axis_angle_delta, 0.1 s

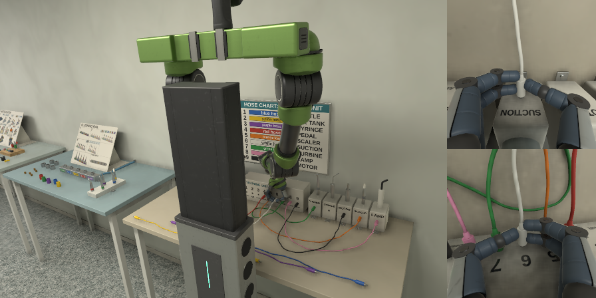R 474 56 45, -3 14 -99, -3 99 14, 6, tips 0 -12 128, 12 10 130, -12 13 131. L 474 339 44, 0 0 -100, 9 100 0, 6, tips 0 12 128, 12 -10 130, -12 -12 131. Base. Camera -837 -573 866, 77 54 -33, 55 -83 -8

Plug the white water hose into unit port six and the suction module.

right position: 1.5 0.0 0.0; rotation: -0.49 -0.87 0.00 2.1; gripper: 0.0; thumb: 0.0 0.9 -0.5; index: 0.0 -0.8 -0.5; middle: 0.0 -0.9 -0.5
left position: 1.5 -0.1 0.2; rotation: 0.16 -0.93 -0.33 0.2; gripper: 0.0; thumb: 0.0 -0.9 -0.5; index: 0.0 0.8 -0.4; middle: 0.0 0.9 -0.5
base: 0.0 0.0 0.0
